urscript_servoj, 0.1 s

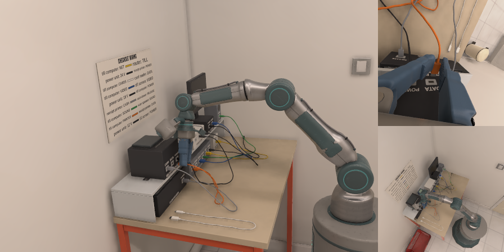R joints -10 36 65 19 78 0, 659 194 994, -3 31 -95, -10 94 31, 15. Torso joints 31. Base. Camera -30 1352 1594, 46 -83 -31, -88 -46 -8
servoj([-0.1810, 0.6210, 1.1409, 0.3262, 1.3636, 0.0061])
rq_move(213)
set_torso([0.031])
set_base([0.000, 0.000, 0.0000])

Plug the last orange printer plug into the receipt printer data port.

servoj([-0.1790, 0.6451, 1.0990, 0.3251, 1.3814, 0.0103])
rq_move(255)
set_base([0.000, 0.000, -0.0002])
